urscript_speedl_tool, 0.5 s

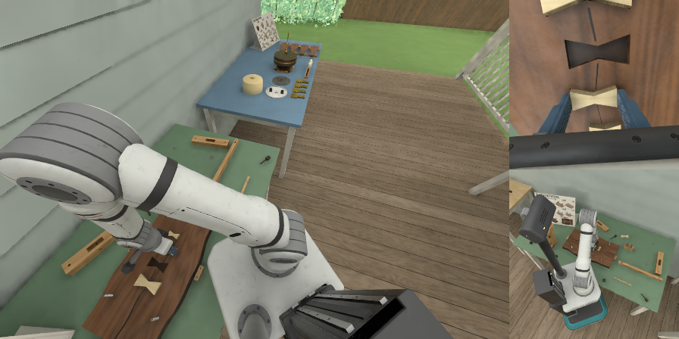R -343 722 137, -1 100 0, -95 -1 31, 59. Base. Camera 777, 0 81 59, 100 0 0

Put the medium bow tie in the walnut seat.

speedl(in_tool([-0.001, 0.001, -0.008, 0.00, 0.00, 0.01]), a=5)
rq_move(88)
set_base([0.000, 0.000, 0.000])
